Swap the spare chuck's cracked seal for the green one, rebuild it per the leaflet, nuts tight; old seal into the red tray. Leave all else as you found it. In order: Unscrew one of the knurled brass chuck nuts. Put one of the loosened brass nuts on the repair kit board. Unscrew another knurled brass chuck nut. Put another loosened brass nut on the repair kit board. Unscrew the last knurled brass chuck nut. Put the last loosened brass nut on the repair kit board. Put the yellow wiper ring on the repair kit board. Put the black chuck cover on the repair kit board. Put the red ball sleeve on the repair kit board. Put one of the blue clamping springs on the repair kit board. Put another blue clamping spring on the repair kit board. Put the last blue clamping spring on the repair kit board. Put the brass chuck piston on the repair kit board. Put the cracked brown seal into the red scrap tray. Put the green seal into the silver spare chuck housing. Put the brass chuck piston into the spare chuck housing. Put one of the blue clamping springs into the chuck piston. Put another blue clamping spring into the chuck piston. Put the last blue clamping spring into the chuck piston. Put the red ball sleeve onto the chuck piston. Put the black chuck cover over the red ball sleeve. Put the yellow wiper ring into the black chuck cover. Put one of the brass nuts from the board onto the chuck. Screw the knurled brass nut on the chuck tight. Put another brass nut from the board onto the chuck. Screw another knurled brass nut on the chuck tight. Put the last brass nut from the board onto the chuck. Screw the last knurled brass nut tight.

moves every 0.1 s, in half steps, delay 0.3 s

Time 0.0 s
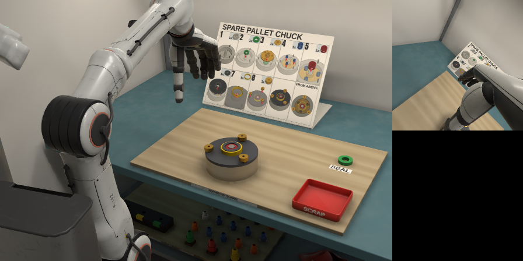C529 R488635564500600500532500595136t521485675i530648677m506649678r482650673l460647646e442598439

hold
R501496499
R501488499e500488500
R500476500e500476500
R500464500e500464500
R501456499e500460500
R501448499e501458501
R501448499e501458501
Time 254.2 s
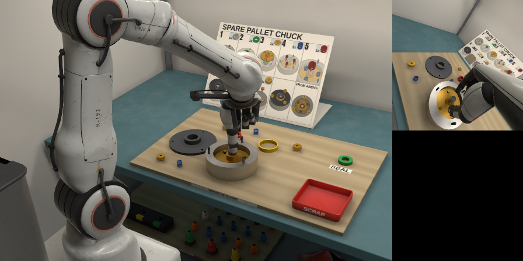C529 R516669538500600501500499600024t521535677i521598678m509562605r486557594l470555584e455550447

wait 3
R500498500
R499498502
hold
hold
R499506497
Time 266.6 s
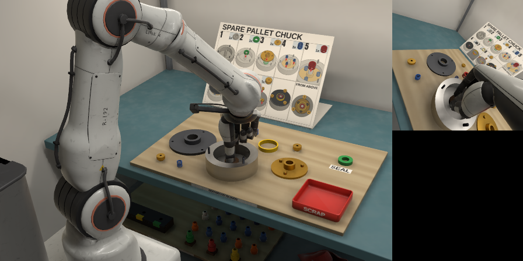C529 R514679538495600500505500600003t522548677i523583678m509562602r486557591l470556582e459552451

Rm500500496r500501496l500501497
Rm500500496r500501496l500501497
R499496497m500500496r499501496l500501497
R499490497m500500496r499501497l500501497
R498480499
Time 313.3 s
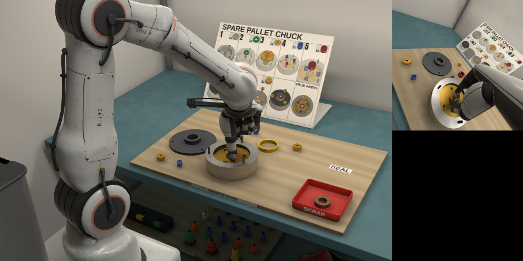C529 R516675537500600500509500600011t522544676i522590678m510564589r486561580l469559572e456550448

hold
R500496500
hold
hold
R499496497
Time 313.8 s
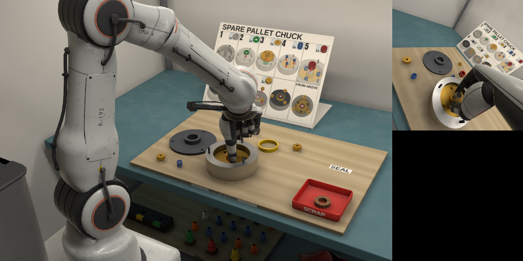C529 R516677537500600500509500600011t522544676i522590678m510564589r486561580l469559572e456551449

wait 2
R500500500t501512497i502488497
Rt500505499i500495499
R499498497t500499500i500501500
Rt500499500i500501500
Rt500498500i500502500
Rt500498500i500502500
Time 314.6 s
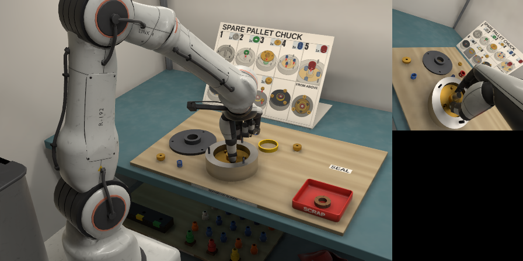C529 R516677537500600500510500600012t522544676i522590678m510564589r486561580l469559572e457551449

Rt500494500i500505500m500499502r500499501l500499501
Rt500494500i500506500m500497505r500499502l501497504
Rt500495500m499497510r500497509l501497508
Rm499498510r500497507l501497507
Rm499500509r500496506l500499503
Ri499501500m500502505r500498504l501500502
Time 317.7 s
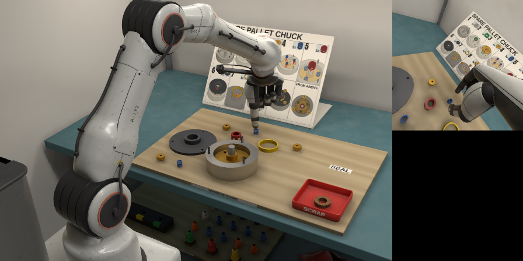C529 R537675583499600498516502599021t521537677i522597679m509561605r486557594l470555585e477566477

hold
R502502496
R504508497
R502512496
R501514498
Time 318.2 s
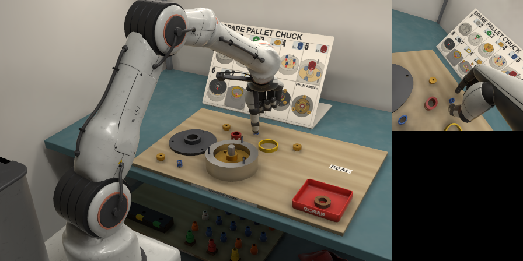C529 R537678583500600500516500599021t521537677i522597679m509561605r486557594l470555585e478567478

R499516497
R499514497
R499508497
R499504497
hold
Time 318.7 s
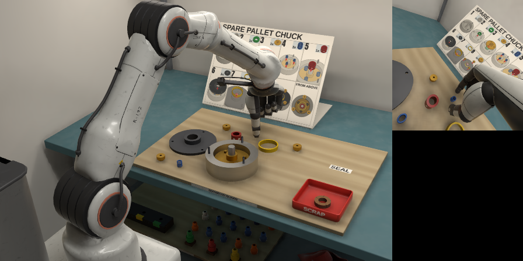C529 R538682583500600500516500599021t521537677i522597679m509561605r486557594l470555585e479568479

R498500499
hold
Rt500507500i500493500
Rt500513500i501487500
Rt500513500i501486500
Rt500504499i500494499
Rt500507498i500492498m500500497r499501497l500501497
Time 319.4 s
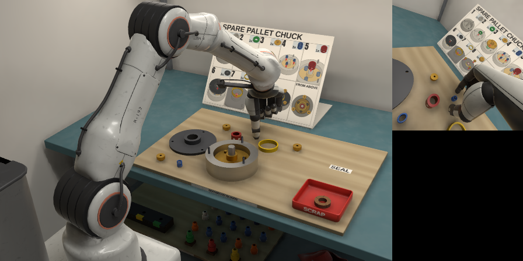C529 R538683583500600500516500599019t522538677i522596679m509561605r486557594l470555585e479569480

Rt500508497i501491497m500500495r500500496l501501496
R501498498t500508498r500500496
Rm500500495r500500496l501501496
Rt501504499i501496499m500500496r500500496
Ri501497499m500500496r500501496l500501497
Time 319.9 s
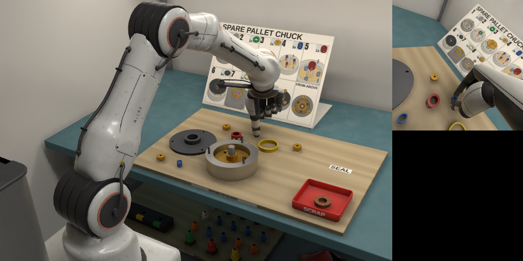C529 R537683583500600500516500599001t521550676i522583678m509562602r486557591l470556582e479569480

Ri500497499m500501497
Rr499502499
Rt501504499m499500500r499501500
hold
hold
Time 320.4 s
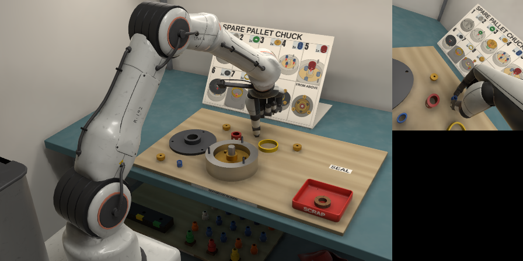C529 R538683583500600500516500599001t521550676i523583678m509562596r486558585l470558577e479569480

hold
hold
hold
R499486497
R499470497
R499448497
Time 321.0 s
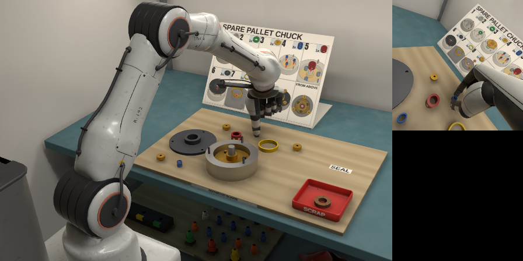C529 R538683583500600500516500599002t522550676i522583678m508562596r486558585l470558577e479569480

R496430495500502500500
R486420481500512500500
R474420465500524500500
R465446451500534500500
R462474445499538502500t500505499i501495499m501500500
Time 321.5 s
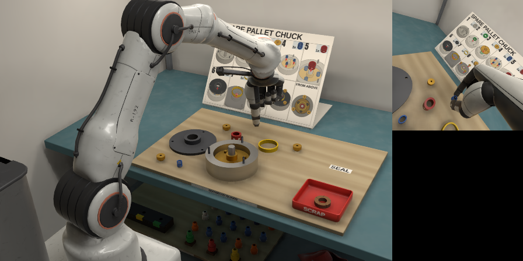C529 R537671582500600500518500598002t522550676i522583678m508562596r486558585l470558577e476565477

R459492446497538501500m501500498r500501499
R464498450498534499500t500506499i501494498m500500497r500501498l500500498
R465500456498532499500t501507499i501493498m500501496r500501497
R466500454497532501500t501507498m500501497r500501497l500501497
R468500455497530501500m500501497r500501497
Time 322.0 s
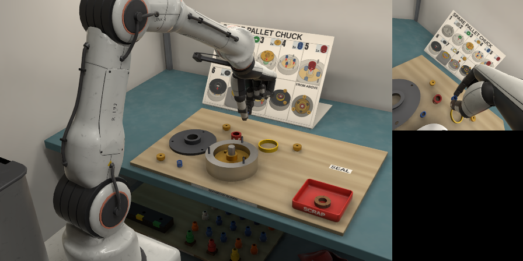C529 R528661569500600501549499587001t521550676i523583678m509563595r486559585l469558577e462555462

R467500452497532501500
R466500454496532500500
R469500458496530500500
R469504460498528499500
R471506461498528499500
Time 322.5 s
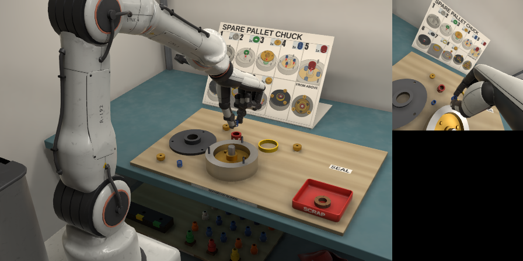C529 R519661556500600502573499569002t521550676i523583678m509564591r486560581l469559574e452550451

R475518466497524501500
R482536474497518501500
R488544484497510501500
R495538493
R499522497
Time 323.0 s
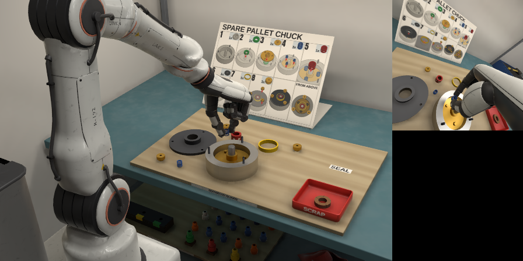C529 R512664546500600501587499549002t521550676i523583678m509564591r486560581l469559574e446549444

R500508500t501505499i500495499m500499501
Rt501503499i500496499m500499503r500500502l501499502
Rm500499504r500499503l501499503
Rr500499504
R500502496t501504499m500500503l501499502
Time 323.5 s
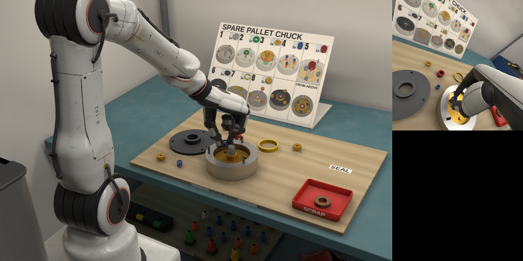C529 R511671545500600500589500546002t521550676i522583679m509563591r486560581l469559574e448550447

R500506496
R502508496
R501508498
R501508498
R499508497
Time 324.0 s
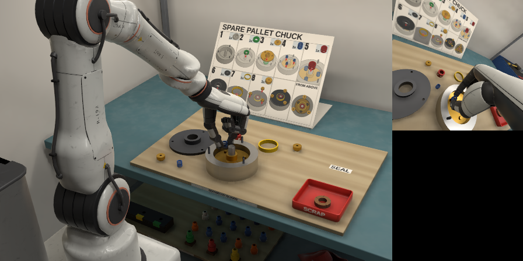C529 R511672545500600500589500546002t522549676i522583678m509563596r486559585l470557577e448550447

R499508497
R501508498
R501508498
R501508498
R498508499
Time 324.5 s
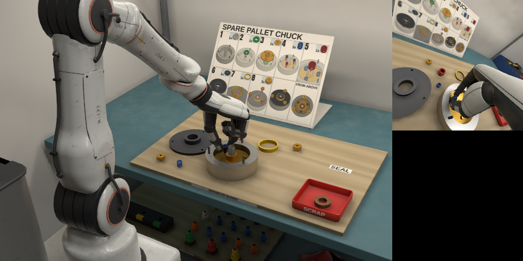C529 R511675545500600500589500546002t522549676i522583678m509563596r486559585l470557577e449550449

R499508497
R499506497
R499498497
hold
hold
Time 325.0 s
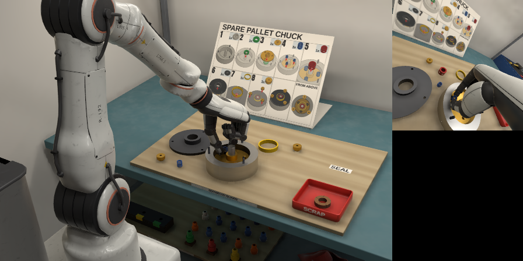C529 R512677545500600500589500546002t522549676i522582678m509563596r486559585l470557577e449550450

hold
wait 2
Rt500504499i501497499
Rt500501500i500499500
Rt500499500i500501500
Rt500499500
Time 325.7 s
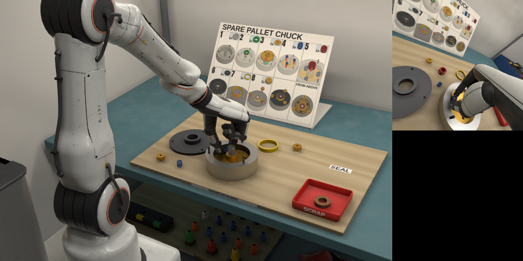C529 R511676545500600500589500546002t522549676i522583678m509563596r486559585l470557577e449550450

Rt500498500i499502500
Rt500497500i499503500
Rt500496500i499505500
Rt500498500
hold
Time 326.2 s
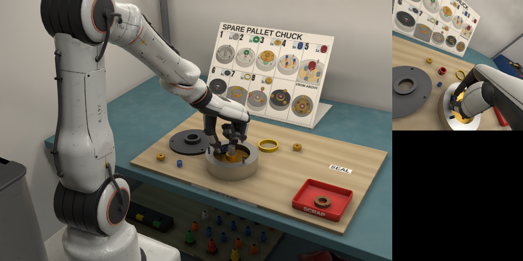C529 R511676545500600500589500546005t522547677i522584678m509563596r486559585l470557577e449550450

Ri500501500
Rt501499500
R501490498
R501478498
R500460500m500500501r500500501l500500501
R500446500t499498500i499503500m500500503r500498504l500499502
